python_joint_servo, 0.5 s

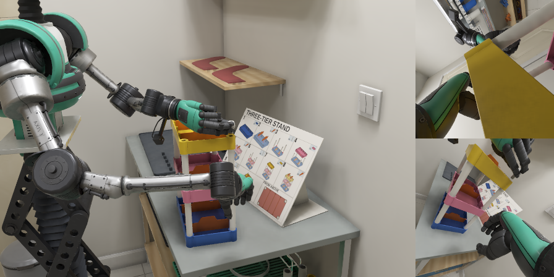R joints 20 39 -3 70 92 -82 -81, 481 -322 185, 11 28 -95, 35 89 31, 29, tips 15 25 124, 21 69 125, 4 69 125, -12 70 122, -28 72 109. L joints 43 4 -71 96 -21 -49 -24, 500 -192 360, 98 5 -17, -5 100 3, 16, tips 15 -30 124, 24 -61 126, 7 -61 126, -10 -42 58, -22 -41 52. Torso joints 430. Base. Camera 321 -1188 694, 12 93 -34, 99 -14 -4
right.servo_j([0.347, 0.677, -0.060, 1.228, 1.598, -1.423, -1.422])
right.gripper.move(0.029)
right.move_thumb(0.015, 0.025, 0.124)
right.move_index(0.021, 0.069, 0.125)
right.move_middle(0.004, 0.069, 0.125)
right.move_ring(-0.012, 0.070, 0.122)
right.move_little(-0.028, 0.072, 0.109)
left.servo_j([0.744, 0.063, -1.232, 1.681, -0.374, -0.853, -0.421])
left.gripper.move(0.016)
left.move_thumb(0.015, -0.030, 0.124)
left.move_index(0.024, -0.061, 0.126)
left.move_middle(0.007, -0.061, 0.126)
left.move_ring(-0.010, -0.042, 0.058)
left.move_little(-0.022, -0.041, 0.052)
torso.move(0.430)
base.move(0.000, 0.000, 0.000)

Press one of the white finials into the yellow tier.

right.servo_j([0.348, 0.677, -0.060, 1.226, 1.597, -1.423, -1.422])
right.gripper.move(0.030)
right.move_index(0.021, 0.069, 0.126)
right.move_little(-0.027, 0.072, 0.109)
left.servo_j([0.728, 0.063, -1.237, 1.662, -0.401, -0.831, -0.403])
left.gripper.move(0.001)
left.move_thumb(0.016, -0.036, 0.123)
left.move_index(0.023, -0.056, 0.124)
left.move_middle(0.006, -0.059, 0.125)
left.move_ring(-0.011, -0.042, 0.058)
left.move_little(-0.021, -0.041, 0.053)
